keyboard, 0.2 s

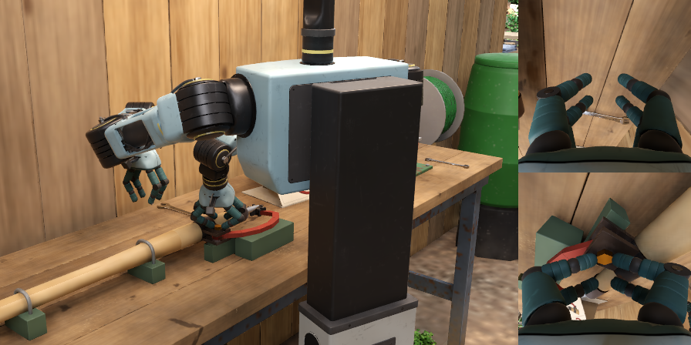R -96 606 1508, 4 94 33, -99 0 12, 15, tips 19 -16 109, 19 16 109, -19 15 109, -19 -16 109. L -297 573 1635, 2 100 1, -91 2 41, 34, tips 19 25 131, 19 -25 131, -19 -25 131, -19 25 131. Base. Camera 681, 0 30 96, 100 0 0

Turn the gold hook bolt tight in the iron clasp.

R> d2 e4 x15 thumb 0 10 -7 index 0 -15 -12 middle 0 -15 -11 ring 0 14 -11
